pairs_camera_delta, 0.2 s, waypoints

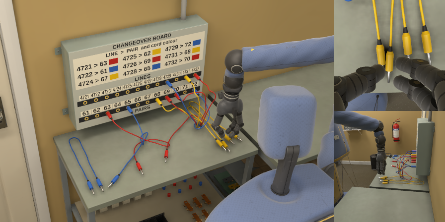R 247 90 1964, -4 81 58, 93 -18 31, 12, tips 0 -17 177, 15 17 178, -15 17 178. Base. Camera 1312, 3 -80 -60

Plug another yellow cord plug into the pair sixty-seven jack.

position x=+1 y=+22 z=+18 rotation rx=+0.6 ry=-0.2 rz=+0.3 grip=-5 thumb thumb_x=+0 thumb_y=+2 thumb_z=-1 index index_x=+0 index_y=-2 index_z=-1 middle middle_x=+0 middle_y=-1 middle_z=-1
